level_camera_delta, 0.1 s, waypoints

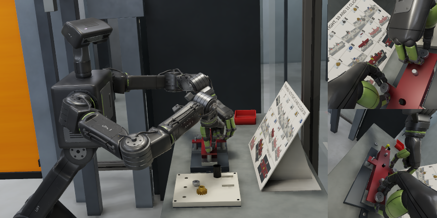R 121 614 1566, 1 100 -1, 29 0 96, 24, tips 15 27 124, 24 67 126, 6 66 125, -10 41 57, -22 41 52. L 181 615 1687, -1 100 2, -81 -1 58, 23, tips 16 -29 124, 24 -67 125, 6 -66 125, -10 -42 56, -22 -41 51. Base. Camera 703, -2 28 96, 100 7 0

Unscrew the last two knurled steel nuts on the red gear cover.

R499500501501565500502t500500500i500500500m501502501r500499506l501499504 L501500499499567500501t500501500i500500500m500500500r500501502l500502503 B500500499
